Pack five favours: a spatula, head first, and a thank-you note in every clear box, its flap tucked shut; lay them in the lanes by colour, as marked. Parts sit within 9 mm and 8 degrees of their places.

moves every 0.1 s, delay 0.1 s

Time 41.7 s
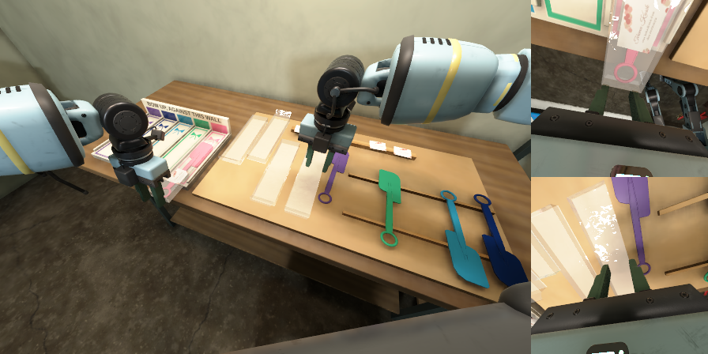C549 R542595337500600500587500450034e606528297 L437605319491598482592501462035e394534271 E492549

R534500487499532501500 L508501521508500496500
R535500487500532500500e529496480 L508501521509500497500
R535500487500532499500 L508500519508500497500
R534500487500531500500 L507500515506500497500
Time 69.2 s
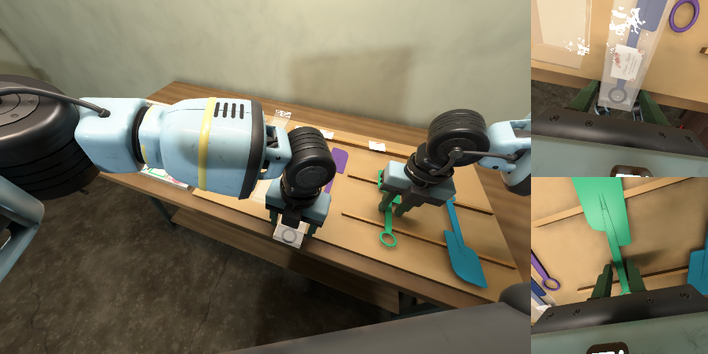C549 R581607311500600499592500460026e642536266 L522607300500600500592500461072e447533289 E492549

hold
hold
R500500500500500500482 L500500500500500500487
hold
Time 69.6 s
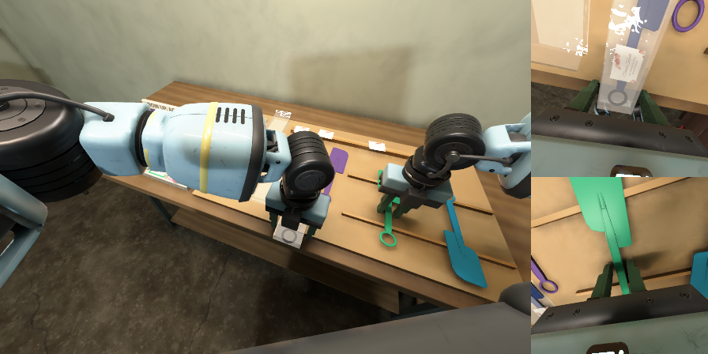C549 R581608311500600499592500460026e642536266 L522608300501600501592500461069e447534289 E492549

hold
hold
R500499500 L500498500
R500494500 L500488500
R500488500e500500499 L498477501e497484498
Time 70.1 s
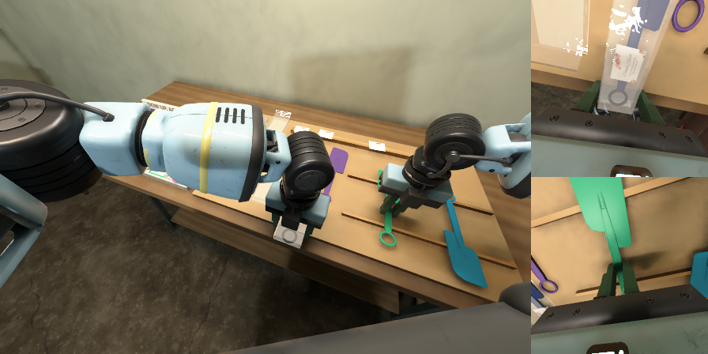C549 R581607311500600499592500460013e642536266 L522608300501600501592500461061e447534289 E492549

R498485499e499492499 L486471505
R495485499 L473472510
R488485499 L460483515
R482486498 L453495517
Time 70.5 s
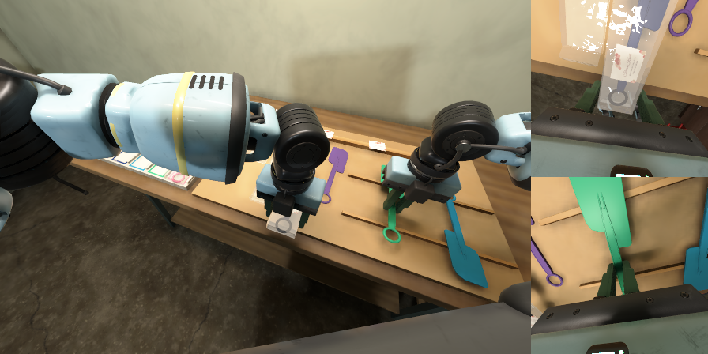C549 R580601310499600499592500460013e642533266 L516597302500600501592500461061e441527288 E492549

R478489497 L450501518e460500493
R476492497 L449501519e460498490
R474496496500499500500 L449501519
R473499496 L450502518
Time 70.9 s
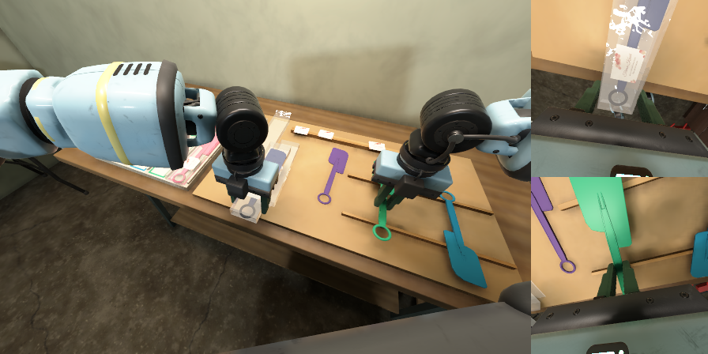C549 R570597309500600499592500460013e636529274 L493596311501600501592500461061e419528283 E492549

R472500496 L450501519
R471500496 L450501519e470501486
R471500496 L449501519
R471500496 L450500519
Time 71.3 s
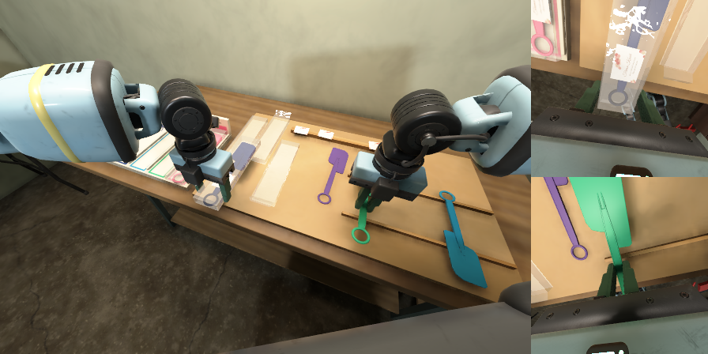C549 R560597308500600499592499461013e630527280 L474597318500600500592500461061e408529279 E492549

R471500496500499500500 L450500518
R471500496e475493518 L450501519e479503488
R471500496e477492516 L450501519e482502489
R472500497e476494515 L450501518e484503490
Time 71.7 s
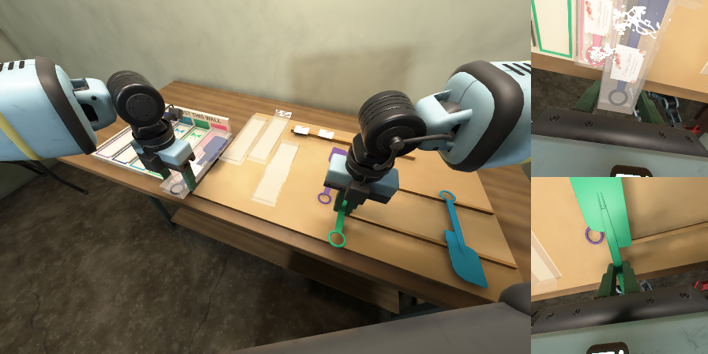C549 R546597306501600499592499462013e617524290 L450597328500600500592500461061e395531272 E492549

R472500496e474497515 L450501518e487504491
R471500496500499501500e474497514 L450500519e489504493
R472500496 L450500519e493505495
R473500496 L449501519e496506498
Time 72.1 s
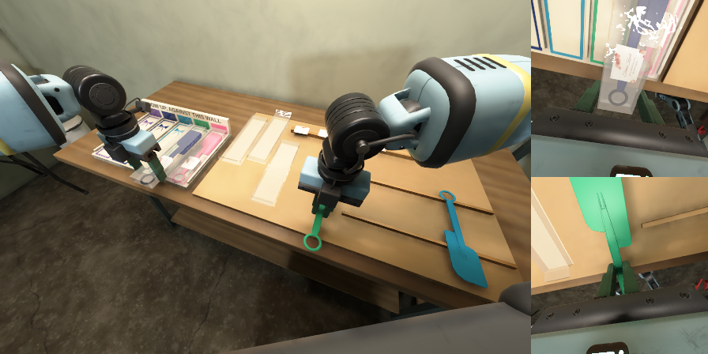C549 R534597305500600499593500462013e606523296 L428597336500600500592500461061e391533268 E492549

R473500496 L450501519e499505500
R474500497 L450500519e502505503
R478500497 L451501518e506505507
R483500498500499500500 L455501517
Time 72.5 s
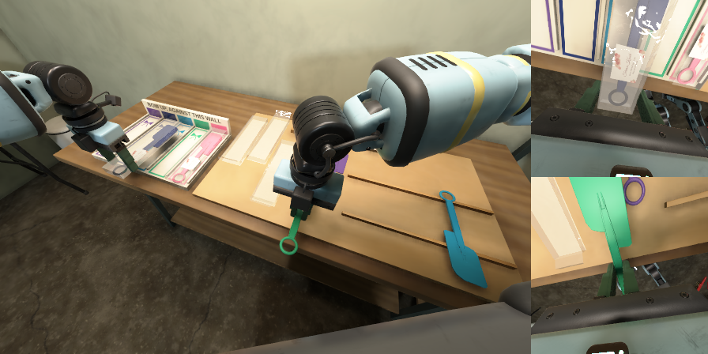C549 R524597303500600499593500462013e598522299 L409598343500600500592500461061e391535268 E492549

R486500498 L465500514
R488500498 L474500510
R493500499 L487500506
L496500502
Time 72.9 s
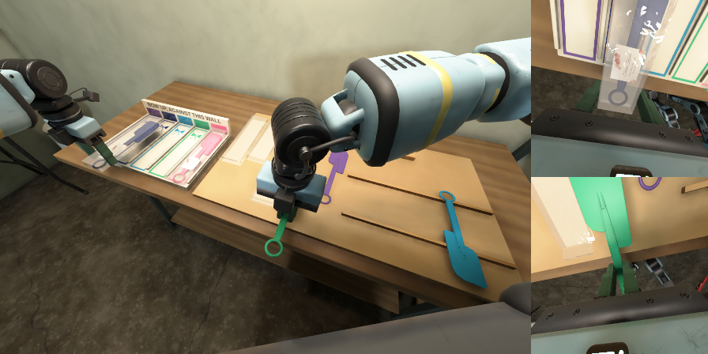C549 R517597302500600499593499463013e591522301 L393598349500600499592500461061e395538272 E492549

hold
hold
R491501492 L500502500
R480502483 L500505500
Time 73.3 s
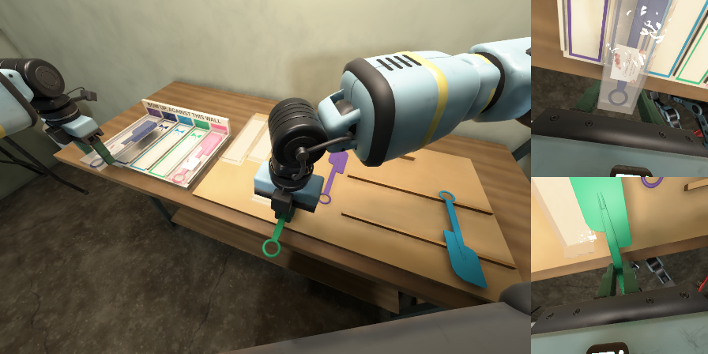C549 R516597302500600499593500463013e590522302 L392598350499600500592500461061e396538273 E492549

R469502474 L500507500
R463503468e457495504 L500507501
R460504465e451495502 L500506501
R460505466e450500500 L500506500
